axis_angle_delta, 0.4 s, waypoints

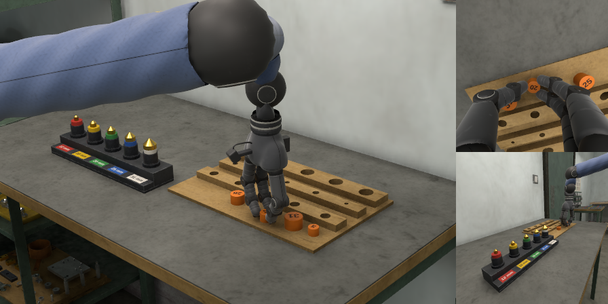R 676 -414 36, 2 4 -100, 23 97 5, 15, tips 0 -19 176, 15 18 178, -15 19 178. Camera -223 -1445 751, 57 72 -39, 78 -63 -4

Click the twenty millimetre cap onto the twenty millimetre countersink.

position: -0.2 1.8 4.5; rotation: 0.17 0.02 0.99 0.5; gripper: 0.0; thumb: 0.0 1.0 -0.4; index: 0.0 -0.7 -0.2; middle: 0.0 -0.9 -0.3
